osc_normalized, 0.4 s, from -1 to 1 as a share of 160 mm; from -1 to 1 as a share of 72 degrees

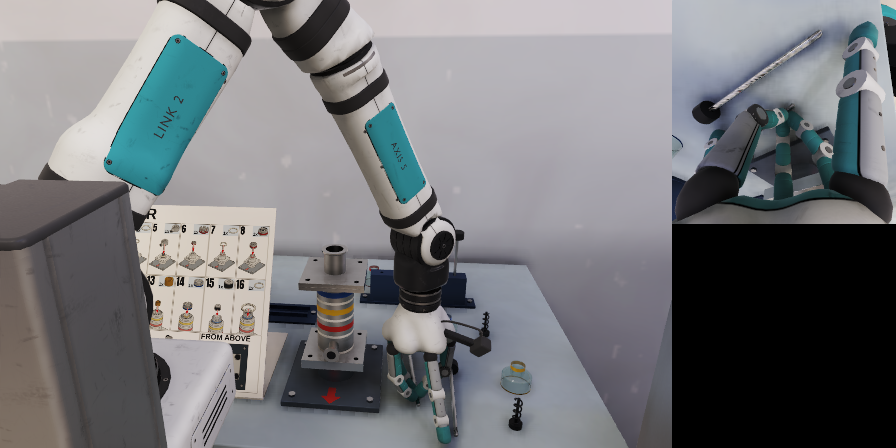R 331 -332 17, 0 -1 -100, -2 100 -1, 0, tips 0 -5 144, 98 -32 141, 6 5 146, -6 5 146, -90 -29 145. Base. Camera -326 -287 520, 94 11 -34, 11 -99 -1

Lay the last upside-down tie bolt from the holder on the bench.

[0.000, 0.000, 0.000, 0.000, 0.000, 0.000, 0.79, 0.000, -0.150, 0.048, 0.071, -0.021, -0.054, 0.087, 0.112, 0.042, -0.081, 0.112, 0.043, -0.088, -0.026, -0.051, 0.000, 0.000, 0.000]
